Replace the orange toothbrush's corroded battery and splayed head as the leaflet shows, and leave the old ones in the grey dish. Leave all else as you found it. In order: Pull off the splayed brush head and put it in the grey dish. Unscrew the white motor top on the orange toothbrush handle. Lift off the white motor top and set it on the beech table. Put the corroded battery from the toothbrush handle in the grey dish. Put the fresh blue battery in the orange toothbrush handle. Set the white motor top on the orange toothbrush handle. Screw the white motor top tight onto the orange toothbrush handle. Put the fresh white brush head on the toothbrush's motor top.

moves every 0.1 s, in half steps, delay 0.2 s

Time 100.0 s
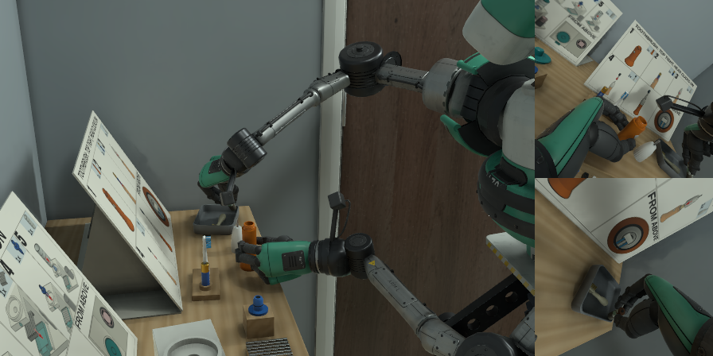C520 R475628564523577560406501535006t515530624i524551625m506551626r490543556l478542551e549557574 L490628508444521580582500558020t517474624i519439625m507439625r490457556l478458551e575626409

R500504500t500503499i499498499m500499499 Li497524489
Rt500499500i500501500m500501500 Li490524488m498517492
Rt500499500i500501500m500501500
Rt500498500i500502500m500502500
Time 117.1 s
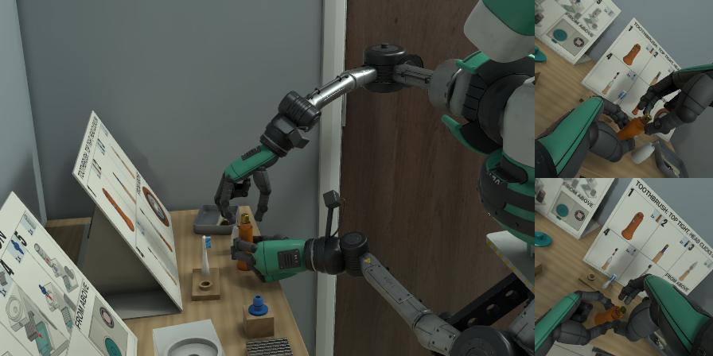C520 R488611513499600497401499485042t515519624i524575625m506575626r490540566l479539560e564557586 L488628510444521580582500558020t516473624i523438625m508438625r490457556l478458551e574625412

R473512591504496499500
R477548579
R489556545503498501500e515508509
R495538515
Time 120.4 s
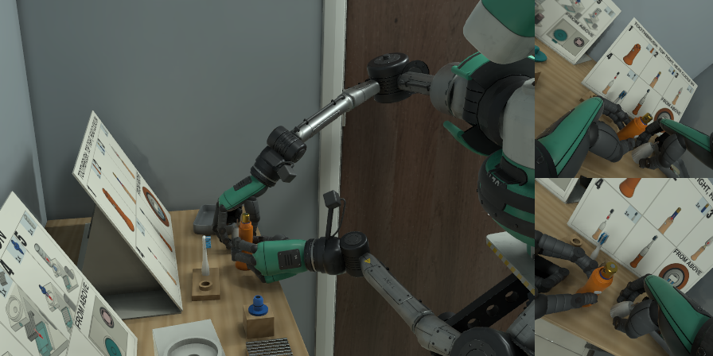C520 R483637529500600500401500483023t515526624i524564626m506564626r490540566l479539560e568563589 L488628510444521580582500558020t516473624i525438625m510438625r490457556l478458551e574625412

Rt500508499i499498499m500496499r500500499l500500499
Rt501514497i499496498m500494498r500500497l501500497
Ri499495498
R500494500r500500497l501501497
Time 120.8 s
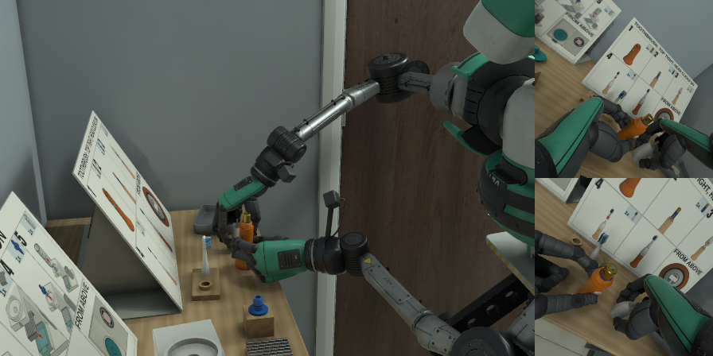C520 R483637529500600500401500483020t515528624i524563625m506563625r490540564l479539558e568563589 L488628510444521580582500558020t516473624i525438625m511438625r490457556l478458551e574625412

R500486500i499494498m500493497r500500497l501500497
R500474500l500500498
R498464501r500500497l500500498
R498454501 Lt501460481m494520490
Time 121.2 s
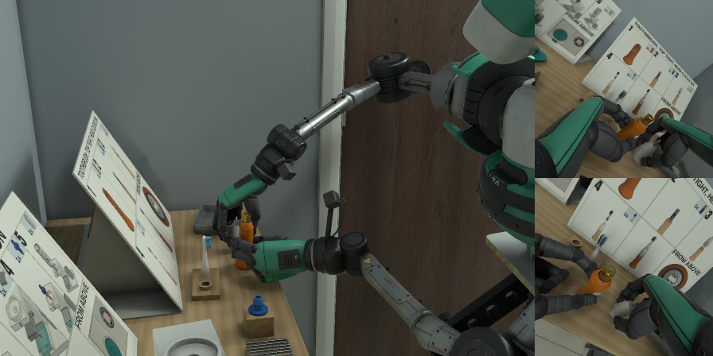C520 R483634529500600500401500483020t515528624i524562625m506563625r491540561l479539555e569563589 L488628510444521580582500558020t516473624i525438625m511438625r490457556l478458551e574625412

R500452500m499494498r499501497l500501498
R502466499
Lm504518492
Rm500494498r500501499l500501499
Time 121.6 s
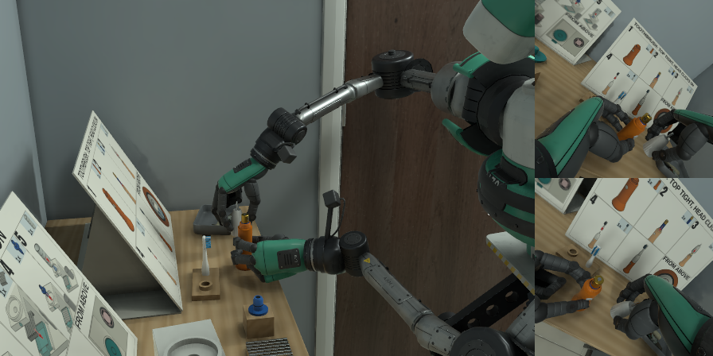C520 R483625529500600500401500483020t515528624i524562625m506563625r490541558l479540553e570561590 L488628509443521580582500558020t515473624i524438625m500438625r490457556l478458551e574625412

hold
R497498499500494500500
R499484498502466499500r500501499l500501499e508492505 Lt501461482m498520491
R502470499502436499500e510488505
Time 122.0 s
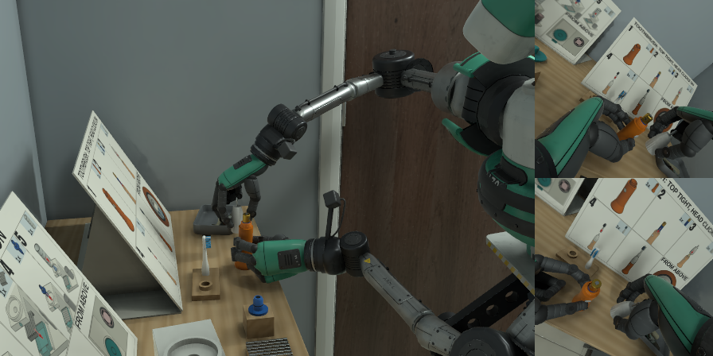C520 R483625529500600500402500479020t515528624i524562625m506562625r490542557l478541552e570561590 L488628510444521580582500558020t516473624i525438625m507438625r490457556l478458551e574625412

R501460497500420500500t502513497i499494498r500501499
R499458496500416500500t502515496i499493498m500493497
R500458493498412501500t502516496i498492498m500492497
R502458489499408498500t502517496
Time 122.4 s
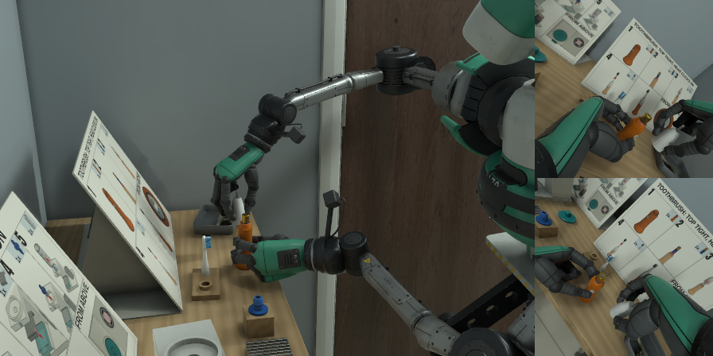C520 R484617529500600502428501431020t515528624i524562625m506562625r490543556l478542551e571559590 L488628510443521580582500558020t516473624i524438625m502438625r490457556l478458551e574626412

R502458484499406498500
R503458479499404498500t501517495i499491497e438490459 Lt500461482i497520492m503519491
R505462475499404498500e428488449
R508464471499404498500e429490441
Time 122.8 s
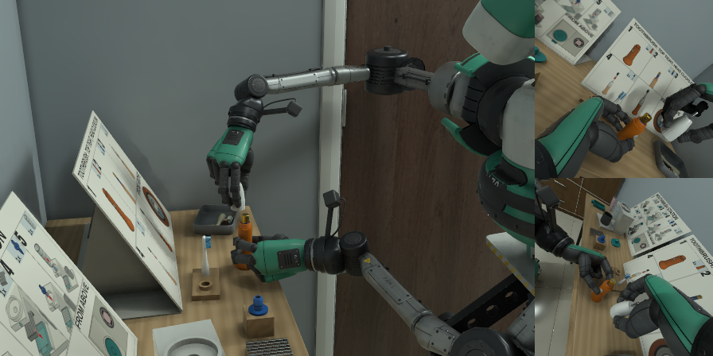C520 R484610526500600501478501402019t516528624i524563625m506563625r490543556l478542551e562559585 L488628510443521580582500558020t516473624i524438625m503438625r490457556l478458551e574626412

R510472467501406497500e428492433
R509478463502406499500e430490426
R510484460502404499500e432492418
R512492459502404496500e439496413
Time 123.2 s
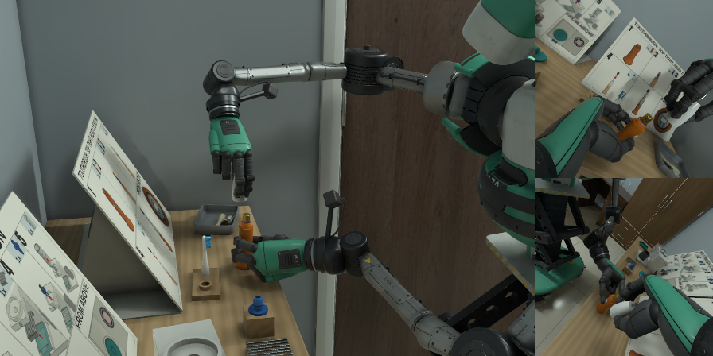C520 R486603519499600500551501414019t515528624i524562625m506563625r490543556l478542551e548556572 L488628510443521580582500558020t516473624i526438625m505438625r490457556l478458551e574626412

R509504463502416496500e450498420
R506522472503430498500
R505524485502454499500
Rt502514496i498493498
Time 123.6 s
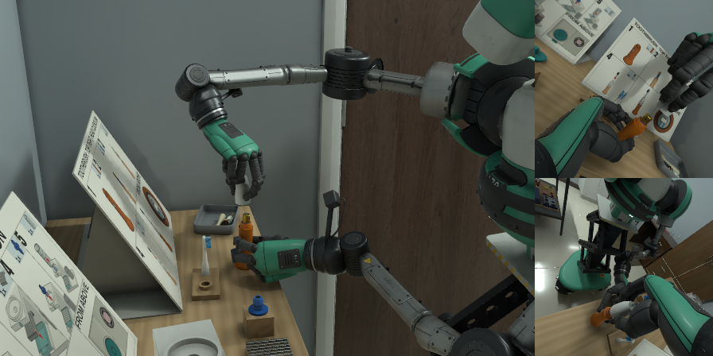C520 R488604513500600501586500450019t515528624i524562625m506563625r490543556l478542551e538556557 L488628509444521580582500558020t515473624i526438625m505438625r490457556l478458551e574626412

Rt502512496i498494498m500493497
Rt502511497m500494498
Ri499494498
R503504498499500503500t501512497
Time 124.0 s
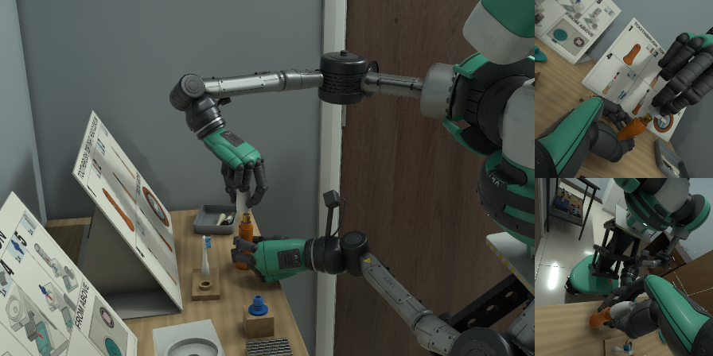C520 R488606512501600501590500457020t516528624i523562625m506562625r490543556l478542551e537557555 L488628510444521580582500558020t515473624i526438625m505437625r490457556l478458551e574626412

R509508499500498507500
R510516501500500507500
R506524501
R500526500
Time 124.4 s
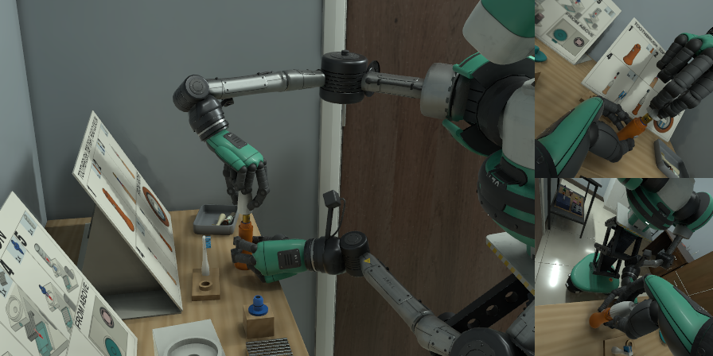C520 R489608512497600501591503458020t516528624i524563625m506562625r490543556l478542551e538557558 L488628510444521580582500558020t515473624i526438625m505437625r490457556l478458551e574626412

R497524499
R499518498
R500512500
R500506500 Lt499461482i495520491
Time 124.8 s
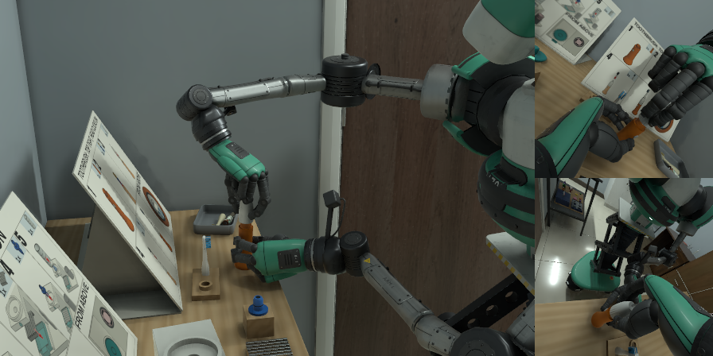C520 R489613512497600501590503457020t516528624i524563625m506562625r490543556l478542551e538560558 L488628510444521580582500558020t515473624i526438625m505438625r490457556l478458551e574626412

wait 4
R500502500
hold
hold
R500502500498522501500t500515496i499493498m499493497
R500502500496548501500t500516496i499492498m499492497e520500537
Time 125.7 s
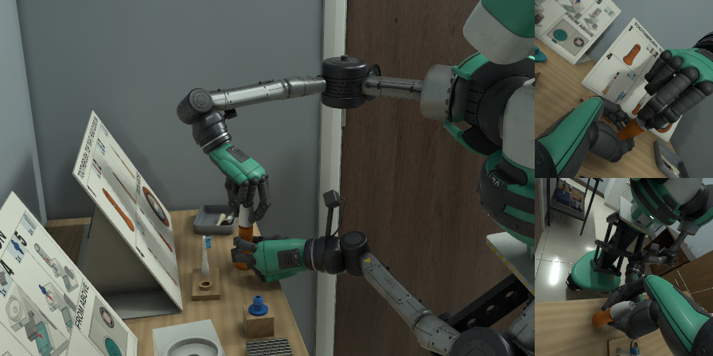C520 R489614512497600501590503457020t516528624i524562625m506562625r490543556l478542551e538560558 L488628510444521580582500558020t515473624i524438625m504437625r490457556l478458551e574626412

R498502501496576501500t501517495m500492496
R497502499496596501500e549498571
R497502499494606502500 Lt499461482i496521491
R500502500494608502500
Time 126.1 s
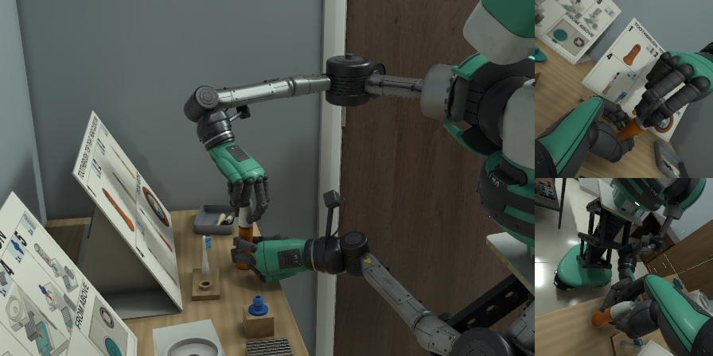C520 R489614512496600501568503426019t514528624i524562625m506562625r490543556l478542551e545560568 L488628509444521580582500558020t515473624i524438625m504437625r490457556l478458551e574626412

R500502500494608502500e576496572
R497500499494608502500
R497502499492602503500
R499502498493596504500
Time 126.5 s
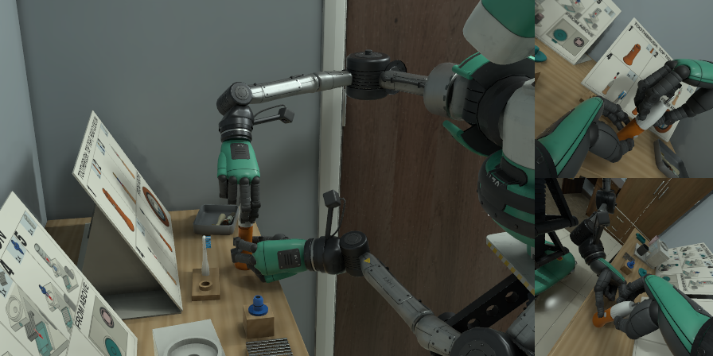C520 R489614512496600501498501400019t514528624i524562625m507562625r490543556l478542551e558559582 L488628510444521580582500558020t515473624i524438625m504437625r490457556l478458551e574626412

R499500498495590503500
R499500498496588501500t504517495e523486514
R497502499496588501500
R498502501497590502500
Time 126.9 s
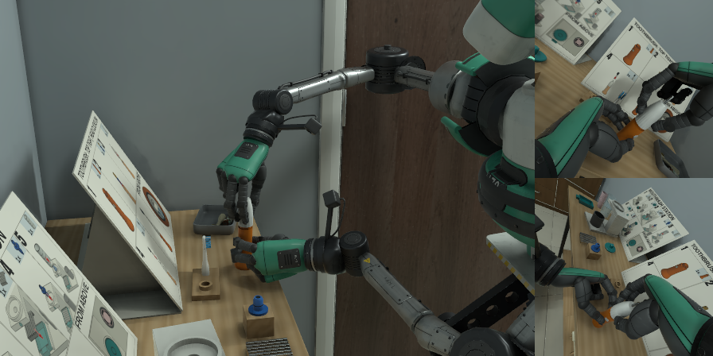C520 R489614512495600501436498423019t514528624i524562625m507562625r490543556l478542551e567557588 L488628509444521580582500558020t515473624i524438625m504437625r490457556l478458551e574626412

R498502501497592502500e481504489
R498502501497598502500
R498502501496604501500
R498502501497608502500
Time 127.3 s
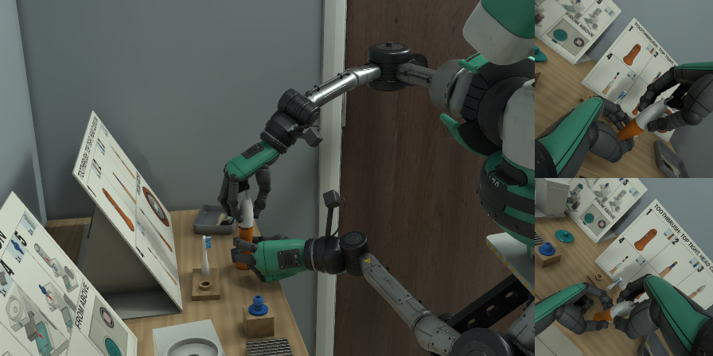C520 R488614512495600501403495476019t515528624i524562625m507562625r490543556l478542551e563557586 L488628509444521580582500558020t514473624i524438625m504438625r490457556l478458551e574625412

R497502499498608501500e421492434 Lt499462482i496522490
R498504501497608499500e422480420
R498502501497608499500
R501502502497608499500e438490416
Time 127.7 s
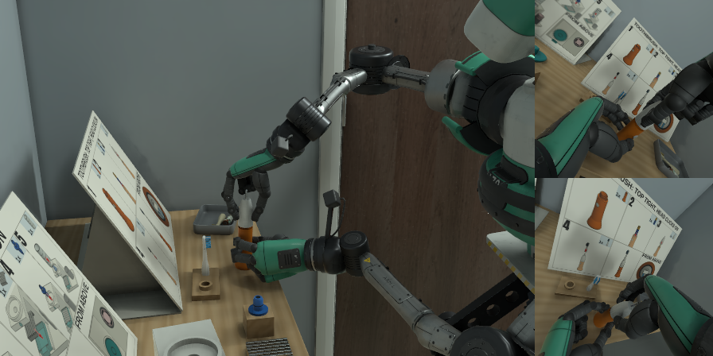C520 R488614512494600501413494549019t515528624i524562625m507562625r490543556l478542551e549556574 L488628510443521580582500558020t514472624i523438625m504437625r490457556l478458551e574626412

R503504501498608497500e448474417
R503504501498608497500e459452415
R500504500497606499500e470444417
R500502500497590499500e481450431
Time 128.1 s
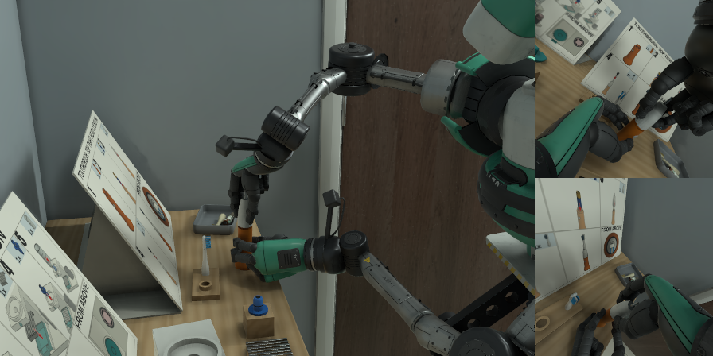C520 R489614512495600502471497596019t515528624i524562625m507562625r490543556l478542551e539550557 L488628510443521580582500558020t514472624i522438625m504437625r490457556l478458551e574626412

R501502502498570497500t502514496i499494498m499494498e489468450
R501502502498540497500t501505499i499498499m500498499
Rt500499500i500501500m500501500
R500502500500498500500t500499500
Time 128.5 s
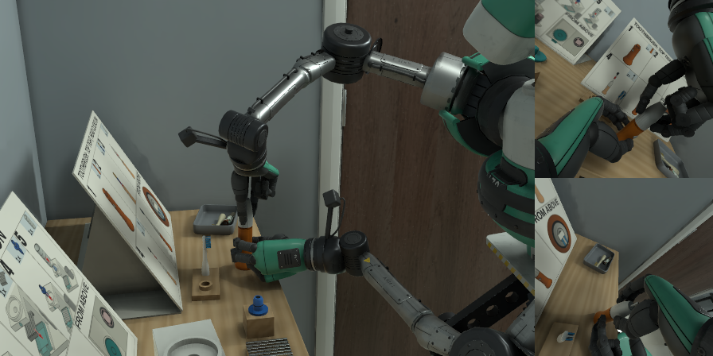C520 R489614512496600503528499596019t515528624i524562625m506562625r490543556l478542551e536543547 L488628510444521580582500558020t513473624i522438625m504437625r490457556l478458551e574626412

R502502499502490499500t500499500i500502500m500502500
R502500499502474499500t500498500i500503500m500503500e503488505
R499500498502456499500t500496500i500506500m500506500r500500501l500500501
R498500501503430498500t500491500i500510500m500509500r500500503l501498503
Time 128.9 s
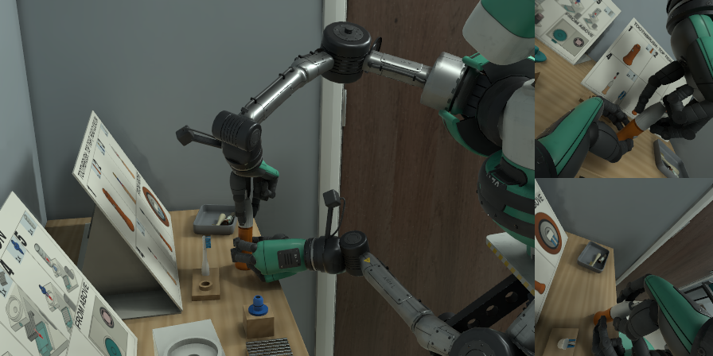C520 R489614512496600503526498597024t515525624i524564625m506564625r490543556l478542551e536543547 L488628510444521580582500558020t513473624i522438625m504438625r490457556l478458551e574626412

R498500501503408498500t500494500m500507501r500499504l501498506e526478543
R499498498503398498500t500498500r500498507l500499503
R499498498504396499500r500499504l501498503e541480564
R499500498504394499500m500501500r499501503l501498503
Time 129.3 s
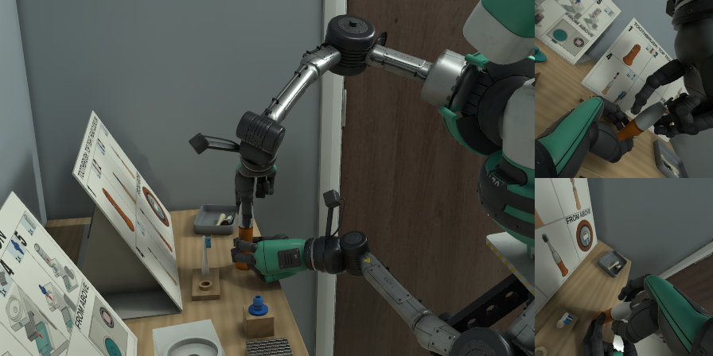C520 R488614512496600503473496596040t515518624i524574625m506573625r490542560l479540555e541538555 L488628510444521580582500558020t513473624i522438625m504438625r490457556l478458551e574626412

R501500497504394499500r500500502e554516587
R502500499504394499500r500500502e561538594
R500500500504394499500l500501501e567552592
R498500501503394498500r500499501
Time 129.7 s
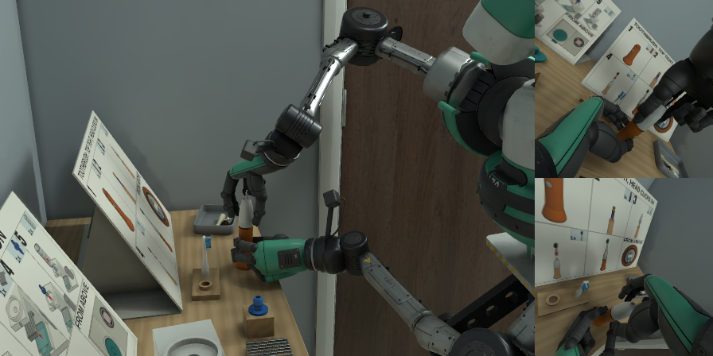C520 R488614512495600503410494543040t515519624i524574625m506574625r490541564l479538558e552541572 L488628510444521580582500558020t513473624i522438625m504438625r490457556l478458551e574626412

R498500501502396499500r500499501
R497498499502404499500e552538547
R498498501503410501500
R498500501502416499500
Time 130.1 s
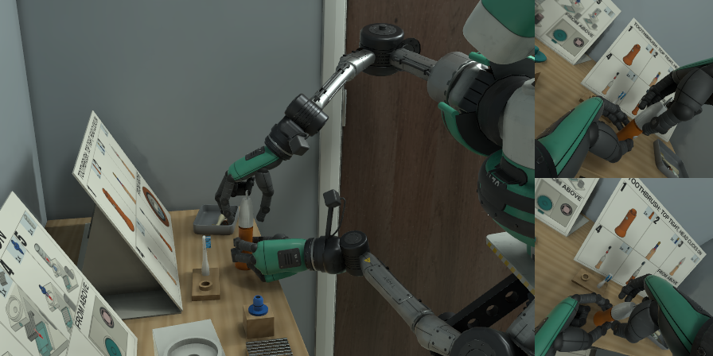C520 R489614511495600503404496472040t515519624i524574625m506574625r490540566l479539559e564549585 L488628510444521580582500558020t513473624i522438625m504438625r490457556l478458551e574626412

R498500501500420500500
R497500502501422497500
R497500502502420499500e480534491
R497500499503414498500e469542485 Le497500499
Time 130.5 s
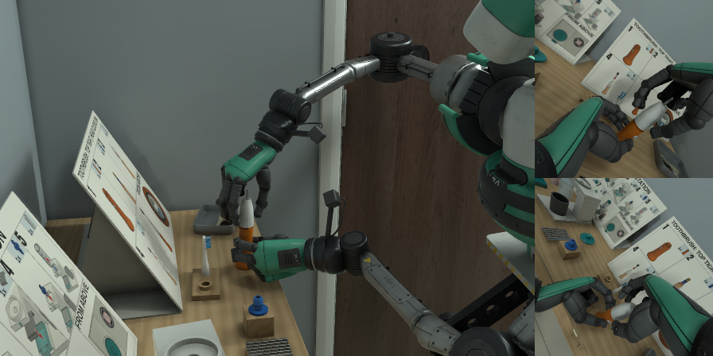C520 R489614512494600502436498423040t515519624i524574625m506574625r490540566l479539559e566552587 L488628510444521580582500558020t513473624i522438625m504438625r490457556l478458551e574625412

R500502500502406496500
R500496500502400496500
R502502499503396498500
R500502500505394497500
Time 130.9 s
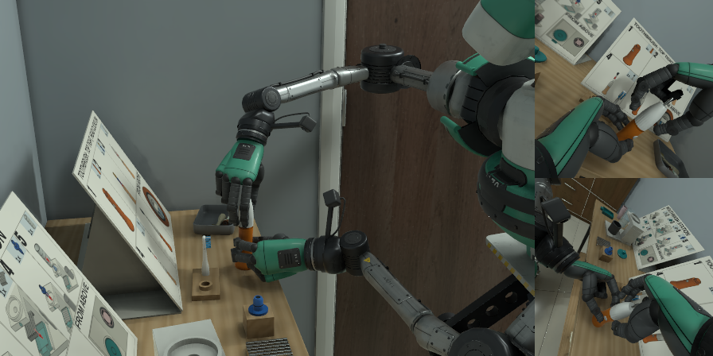C520 R489614512495600501487500401040t515519624i524574625m506574625r490540566l479539559e558559582 L488628510444521580582500558020t513473624i522438625m504438625r490457556l478458551e574625411

R500502500505392497500e428500423
R500500500505392497500
R500498500506402498500e443486420
R500500500506420498500
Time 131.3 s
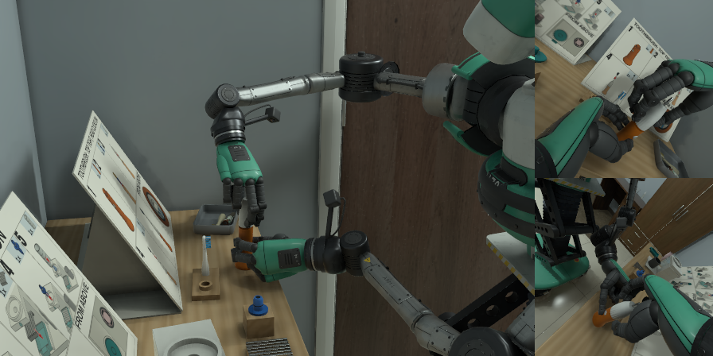C520 R489615512496600499558502419040t515519624i524574625m506574625r490540566l479539559e544560567 L488628510443521580582500558020t513473624i522438625m504438625r490457556l478458551e574625411

R498498501506446498500
R499500503503472498500
hold
hold
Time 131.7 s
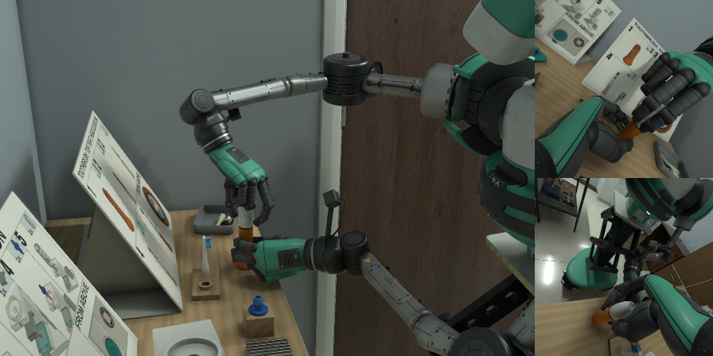C520 R489614511497600500590503457040t515519624i524574625m506574625r490540566l479539559e538559558 L488628510444521580582500558020t513473624i522438625m504438625r490457556l478458551e574625411

R500500500t500505500i499495500m500495500
hold
Rt500505500i500495500m500495500
Rt500504500i500495500m500495500
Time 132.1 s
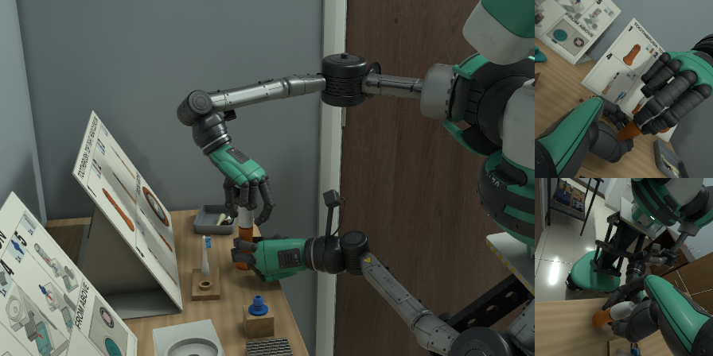C520 R489614512497600500591503458035t515522624i524572625m506572625r490540566l479539559e538559558 L488628510444521580582500558020t513473624i522438625m504438625r490457556l478458551e574625411

Rt500504500i500495500m500495500
Rt500499500i500495500m500495500
Ri500495500m500495500
Ri500495500m500495500
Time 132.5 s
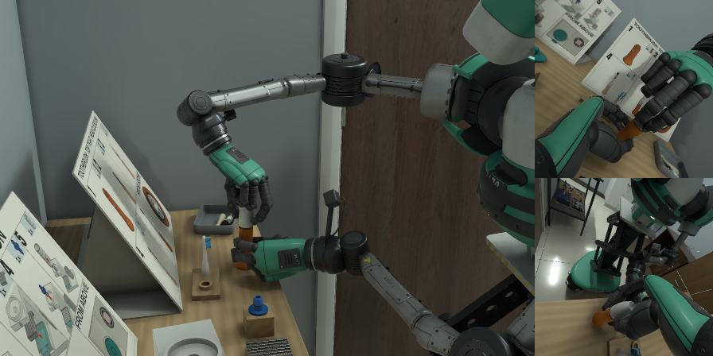C520 R489614512497600500591503458024t515526624i524565625m506565625r490540566l479539559e538559558 L488628510444521580582500558020t513473624i522438625m504438625r490457556l478458551e574625411

Ri500495500m500495500
Rt500503499i500499499m500499499
Rt501510498i499497498m500497498r500500499l500500499
Rt501517496i499494498m499494497r500500497l500500497
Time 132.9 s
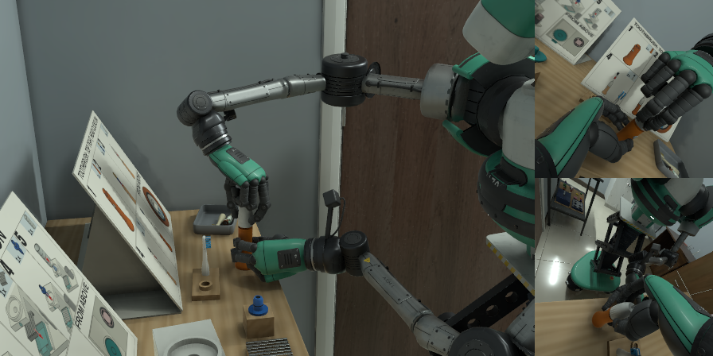C520 R489614512497600500591503458023t515523624i524561626m506561626r490540566l479539559e538559558 L488628510444521580582500558020t513473624i522438625m504438625r490457556l478458551e574625411

Rt501518496i499492498m499492497
R500500500500512500500i499491497r500500497l501501497
R499500498498532501500t502516496i498491497m500491496r500500497l501501498
R499500498498558501500l501501498e526496543
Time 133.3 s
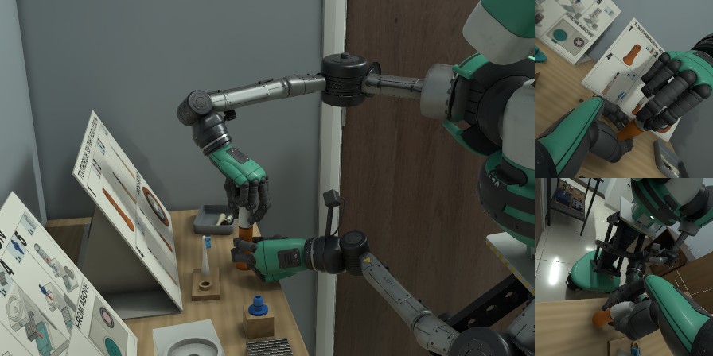C520 R489614512497600500590503456020t515527624i524561625m506561625r490540563l479540556e538559558 L488628510444521580582500558020t513473624i522438625m504438625r490457556l478458551e574625411

R498500501497584502500r500500497l500500498
R498500501494600502500
R498500501494606502500r500501497l500500498e567498581
R499500498494608502500
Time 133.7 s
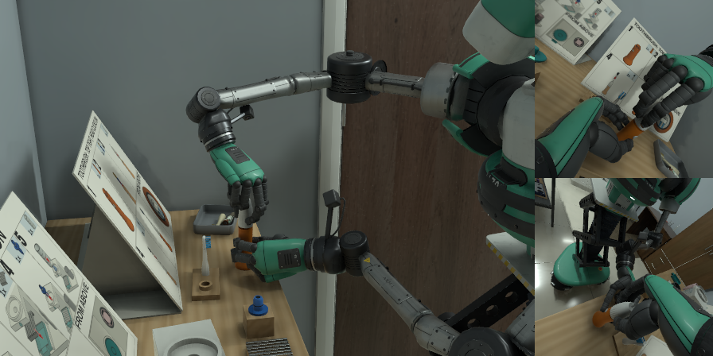C520 R489614512496600501562503421020t515526624i524561625m506561625r490540560l479540554e546559570 L488628510444521580582500558020t513473624i522438625m504438625r490457556l478458551e574625411

R499500498494608502500
R498500501492604503500m500492497r499501499l500501499e569490555
R498500501493600504500
R500500500495594503500
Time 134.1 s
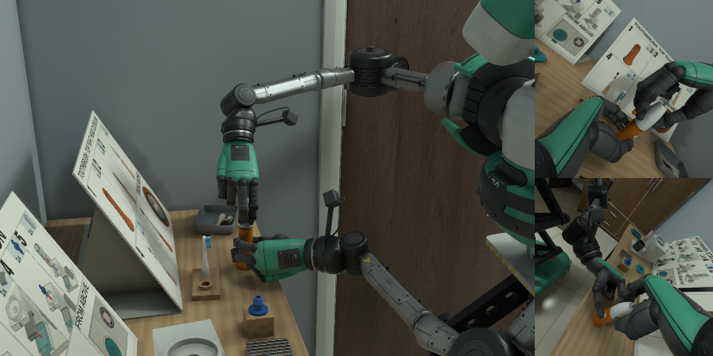C520 R489615511496600501491501400020t515526624i524561625m506561625r490541557l479540552e560557583 L488628510444521580582500558020t513473624i522438625m504438625r490457556l478458551e574626411

R499500498494588502500r500501499l500501499
R499500498496584501500
R499502498498584501500
R498502501497588502500
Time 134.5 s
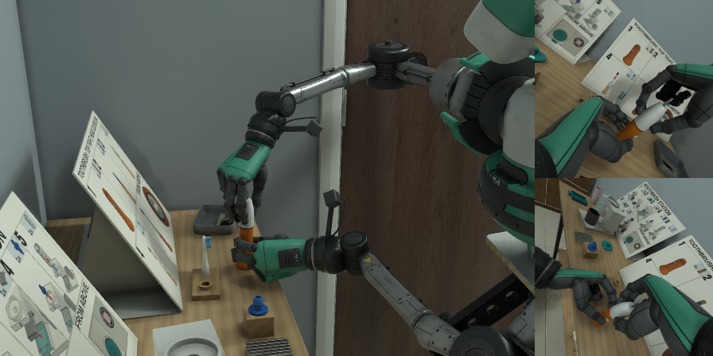C520 R489615512495600500432497427020t515526624i524561625m507561625r490542556l478542551e567556588 L488628510444521580582500558020t513473624i522438625m504438625r490457556l478458551e574625411

R498502501497594502500
R498502501497600502500
R497502499498606501500e435482452
R497502499498608501500
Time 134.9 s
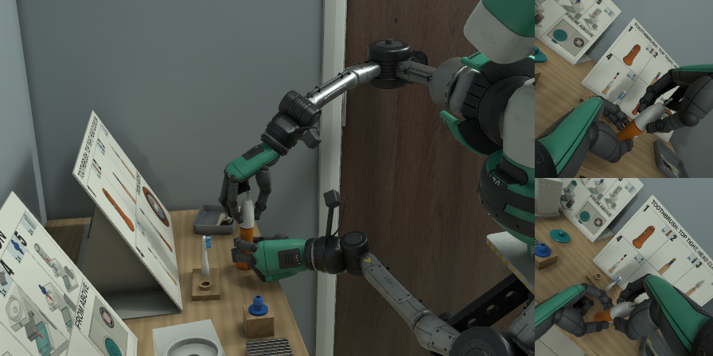C520 R489614512495600501401495491020t514526624i524561625m507561625r490542556l478542551e562555585 L489628509444521580582500558020t513473624i522438625m504438625r490457556l478458551e574625411

R498502501498608501500
R499502503498608501500e426492419
R499502503498608501500
R500502500497608499500e440494415
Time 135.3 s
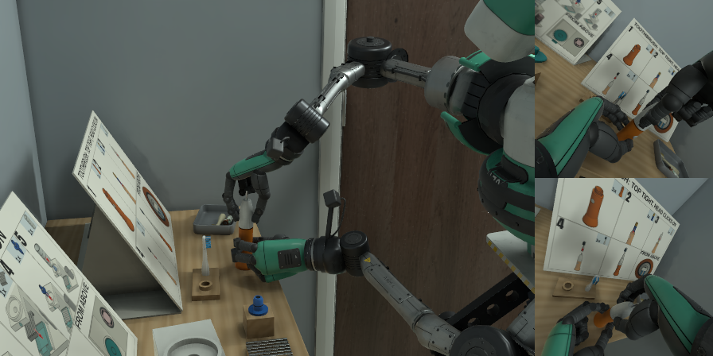C520 R488615512495600501416495554020t514526624i524561625m507561625r490542556l478542551e548552572 L488628509444521580582500558020t513473624i522438625m504438625r490457556l478458551e574625411

R502502499497606499500e451472413
R502502499499606498500e462452412
R500502500497602499500e472456420
R500502500497586499500e482472440
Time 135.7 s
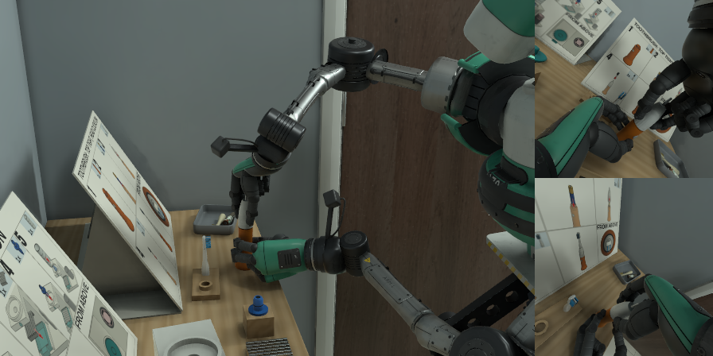C520 R489615512495600502485497599020t515527624i524561625m507561625r490542556l478542551e538547555 L488628509443521580582500558020t513473624i522438625m504438625r490457556l478458551e574626411

R500502500497562499500t502511498i499494499m499494498e490480459
R500500500499532498500t500503500i500499500m500499500
R500502500499508498500t500499500i500501500m500501500
R499502498501496497500t500499500i500501500m500502500
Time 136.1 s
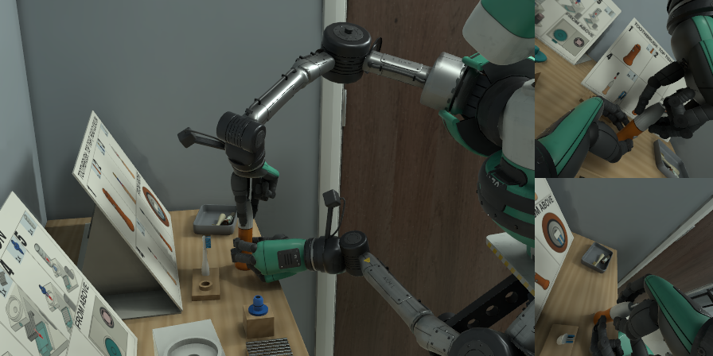C520 R489615512496600502530499595020t515526624i524561626m506561625r490542556l478542551e536542546 L488628510443521580582500558020t513473624i522438625m504438625r490457556l478458551e574626411

R500502500502486499500t500498500i500502500m500502500
R500500500502468499500t500498500i500502500m500502500
R498500501502448499500t500494500i500509500m500509500r500499502l500499501
R497500499503422498500t500494500i500511500m500511500r500497503l501497503e520476530
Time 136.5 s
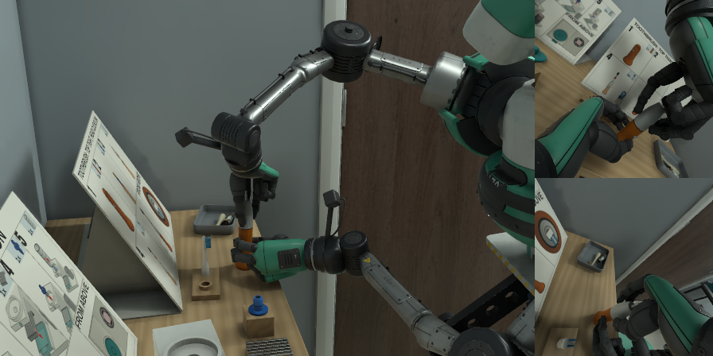C520 R489615512497600503525498597025t514524624i524564626m506563625r490542556l478542551e537542547 L488628510444521580582500558020t513473624i522438625m504438625r490457556l478458551e574626411

R497500499504404499500t500497500i500508500r500499506l500499503
R499498498504396499500r500499504l500500504
R500500500504394499500t501500500r500500503l501499505e544486572
R500500500504394499500r500500502l500500503e549508583
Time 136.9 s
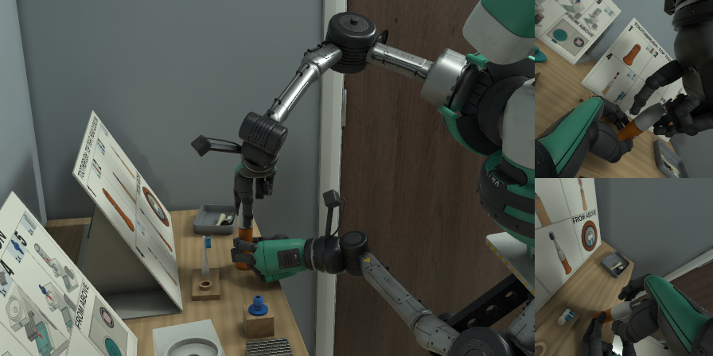C520 R488615512496600503468496595040t514519624i524574626m506574625r490540561l478540554e542538556 L488628509444521580582500558020t513473624i522438625m504438625r490457556l478458551e574625411

R501500497504394499500r500500502l500500502
R499498498503394498500r500500502l500500502e565542596
R499498498503394498500r500500502l501499502
R500500500503396501500r500500502e569554577
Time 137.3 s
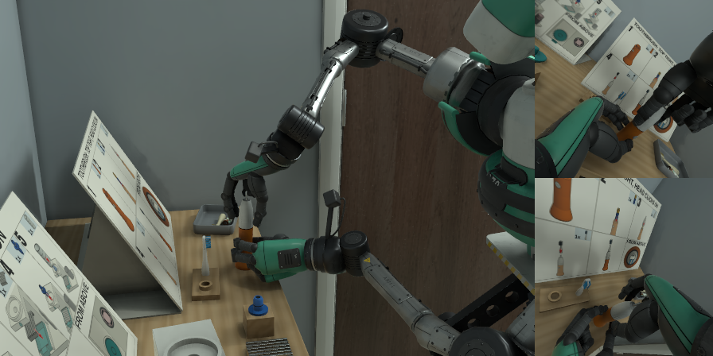C520 R488615512495600503412494546041t515519624i524574626m506575626r490540564l478540558e553541573 L488628510444521580582500558020t512473624i522438625m504438625r490457556l478458551e574625411

R498498501503398501500
R499500503502404499500
R498500501502412499500
R498500501502418499500
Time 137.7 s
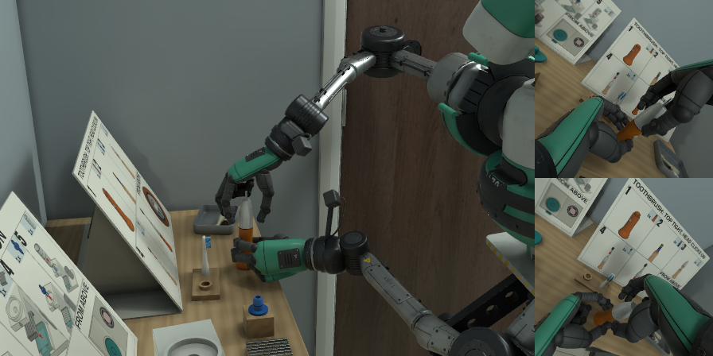C520 R489615512495600503403496475041t515519624i524574626m506575626r490540566l479539560e565550585 L488628510444521580582500558020t512473624i522438625m504438625r490457556l478458551e574625411

R496498501500420500500
R496498501500422500500e492524498
R497500502502418499500e477538491 Le500500500
R499502503504412495500e465544482 Lt502462483i498523490
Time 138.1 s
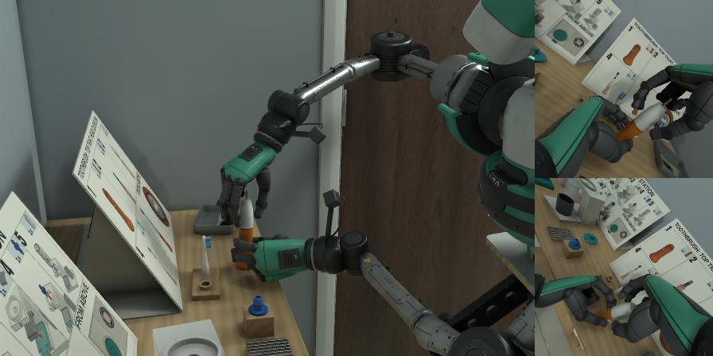C520 R489615511494600502434497425041t515519624i524574626m506575626r490540566l479539560e566552587 L488628510444521580582500558020t512473624i522438625m504438625r490457556l478458551e574626411

R498498501502404496500
R502502499502398496500
R499500498503394498500e434506443
R500500500505394497500
